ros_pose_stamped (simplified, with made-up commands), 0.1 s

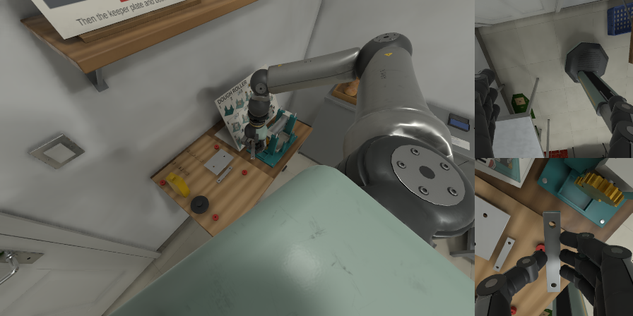R 448 -377 152, 0 0 -100, -61 -79 0, 13, tips 0 -17 144, 23 16 146, 0 14 147, -23 12 146. L 294 469 577, 0 -2 -100, 0 -100 2, 126, tips 0 76 145, 23 -74 147, 0 -74 147, -23 -74 147. Base. Head -36 56. Camera 111 -42 768, 45 -33 -83, -59 -81 0
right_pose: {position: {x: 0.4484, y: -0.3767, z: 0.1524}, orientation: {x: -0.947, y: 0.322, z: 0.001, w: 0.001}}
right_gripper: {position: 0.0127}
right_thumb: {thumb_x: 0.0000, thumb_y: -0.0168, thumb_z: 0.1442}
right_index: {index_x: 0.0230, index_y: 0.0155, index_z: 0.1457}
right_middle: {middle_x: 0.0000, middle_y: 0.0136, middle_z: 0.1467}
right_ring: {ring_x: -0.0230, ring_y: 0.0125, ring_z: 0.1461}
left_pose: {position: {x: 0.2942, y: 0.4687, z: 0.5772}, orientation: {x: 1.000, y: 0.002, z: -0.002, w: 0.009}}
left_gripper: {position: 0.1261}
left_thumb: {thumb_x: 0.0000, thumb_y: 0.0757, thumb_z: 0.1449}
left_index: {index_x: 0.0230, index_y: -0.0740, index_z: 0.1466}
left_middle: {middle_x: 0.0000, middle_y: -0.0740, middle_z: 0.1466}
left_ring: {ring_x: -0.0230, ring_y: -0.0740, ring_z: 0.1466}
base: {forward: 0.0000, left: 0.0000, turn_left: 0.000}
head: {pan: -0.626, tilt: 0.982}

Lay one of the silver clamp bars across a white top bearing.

right_pose: {position: {x: 0.4490, y: -0.3962, z: 0.1886}, orientation: {x: -0.893, y: 0.450, z: 0.001, w: 0.001}}
right_gripper: {position: 0.0000}
right_thumb: {thumb_x: 0.0000, thumb_y: -0.0023, thumb_z: 0.1380}
right_index: {index_x: 0.0230, index_y: 0.0107, index_z: 0.1440}
right_middle: {middle_x: 0.0000, middle_y: 0.0037, middle_z: 0.1434}
right_ring: {ring_x: -0.0230, ring_y: 0.0047, ring_z: 0.1433}
left_pose: {position: {x: 0.2940, y: 0.4689, z: 0.5772}, orientation: {x: 1.000, y: 0.002, z: -0.001, w: 0.009}}
base: {forward: 0.0001, left: 0.0000, turn_left: 0.000}
head: {pan: -0.623, tilt: 0.981}
